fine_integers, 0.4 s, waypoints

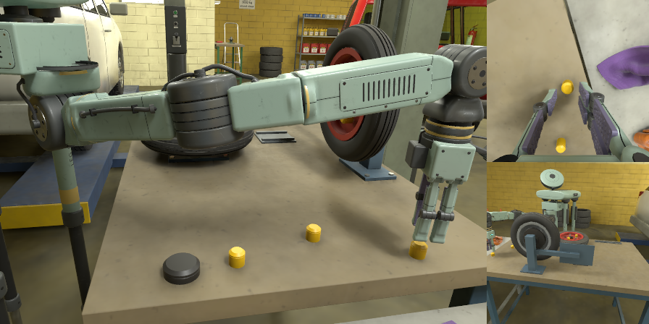R 889 -85 64, 0 0 -100, -1 -100 0, 38. Base. Camera 652 -634 357, -11 93 -35, 99 13 3
88937,-8498,6388,-31396,184,26,3823,0,0,0

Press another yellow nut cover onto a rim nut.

88739,-8289,2893,-31397,185,36,3822,-7,6,-1
